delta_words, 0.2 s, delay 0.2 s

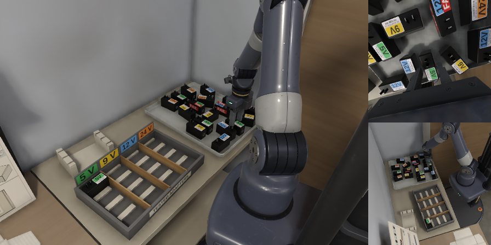R 223 649 853, 0 100 -1, 71 0 70, 39. Base. Camera 705, 2 62 79, 100 -3 0

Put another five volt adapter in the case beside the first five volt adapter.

R down 15 away 1 tipaway 0 B500500500
